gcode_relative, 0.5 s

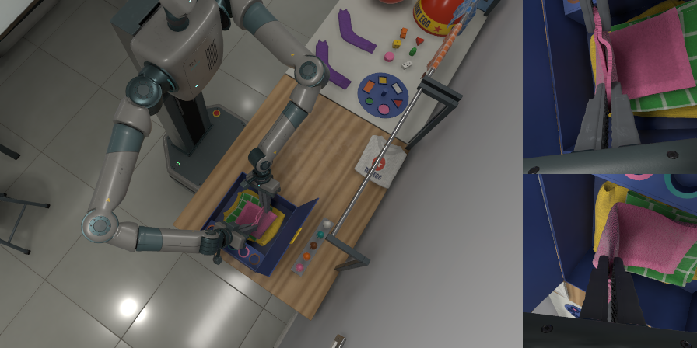R 569 -358 143, 30 58 -75, -93 1 -37, 5. L 570 -267 138, 35 -36 -86, -93 0 -38, 5. Base. Camera 709 -545 1586, -15 26 -95, 84 55 1

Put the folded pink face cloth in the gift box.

T1 G91 G1 X-22.8 Y-2.5 Z-27.1 A-1.4 B2.2 C-0.7 S0.0
T2 G91 G1 X-24.6 Y-3.4 Z-27.7 A0.1 B2.4 C0.3 S0.0
